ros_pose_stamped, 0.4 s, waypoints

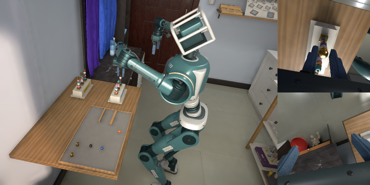R 302 -291 300, 0 0 -100, 0 100 0, 110. L 479 -52 151, -1 1 -100, -98 -18 1, 25. Base. Camera -13 1121 883, 23 -79 -57, -94 -34 10
right_pose: {position: {x: 0.3019, y: -0.2913, z: 0.2996}, orientation: {x: 0.000, y: -1.000, z: -0.002, w: 0.002}}
right_gripper: {position: 0.1100}
left_pose: {position: {x: 0.4792, y: -0.0520, z: 0.1511}, orientation: {x: -0.770, y: 0.639, z: 0.006, w: 0.000}}
left_gripper: {position: 0.0247}
base: {forward: 0.0000, left: 0.0000, turn_left: 0.000}

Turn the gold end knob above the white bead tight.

right_pose: {position: {x: 0.3021, y: -0.2913, z: 0.2997}, orientation: {x: 0.000, y: -1.000, z: -0.002, w: 0.002}}
left_pose: {position: {x: 0.4795, y: -0.0520, z: 0.1511}, orientation: {x: -0.771, y: 0.637, z: 0.006, w: -0.001}}
left_gripper: {position: 0.0187}
